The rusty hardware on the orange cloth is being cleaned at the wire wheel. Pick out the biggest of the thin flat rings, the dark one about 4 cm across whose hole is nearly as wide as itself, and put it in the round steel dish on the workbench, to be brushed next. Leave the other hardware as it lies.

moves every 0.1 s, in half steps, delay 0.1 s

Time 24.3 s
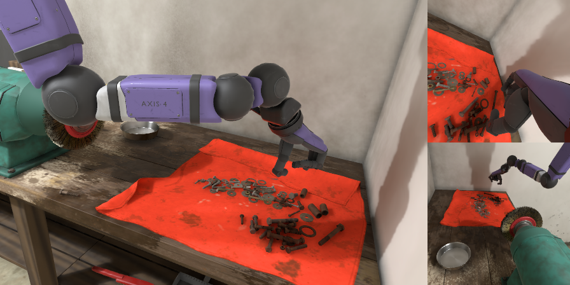C524 R550576385503600497589498546024t516518606i516578605m506536587r491531578l481532570e445534363

R523484499500458500500
R522484500501460502500
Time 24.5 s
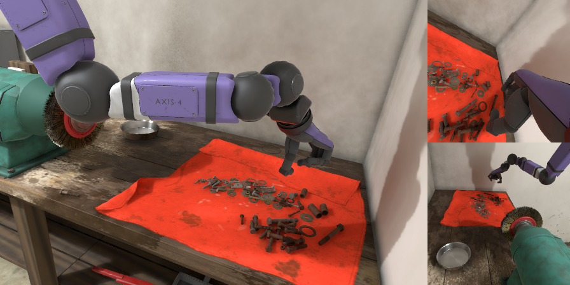C524 R552575385504600497581499558024t516518606i516578605m506536587r491531578l481532570e452532360

R522484500501460502500
R522484500500460500500
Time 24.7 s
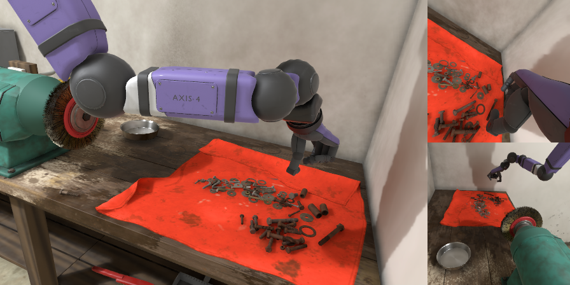C524 R554573385504600498572499569024t516518606i516578605m506536587r491531578l481532570e459528357

R521484498498460501500
R521484498498460501500
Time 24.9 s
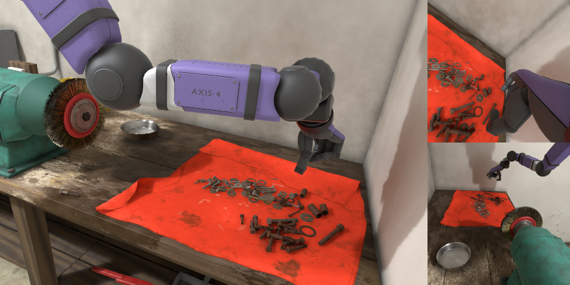C524 R556572385505600498562499579024t516518606i516578605m506536587r491531578l481532570e466523355

R522484500500458500500
R522486500500458500500
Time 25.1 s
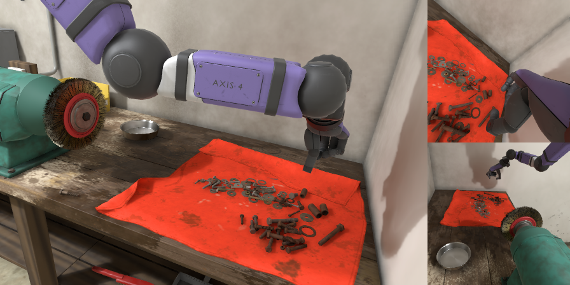C524 R558570385505600498550499586024t516518606i516578605m506536587r491531578l481532570e473518353

R522486500498460501500
R519486500498466501500
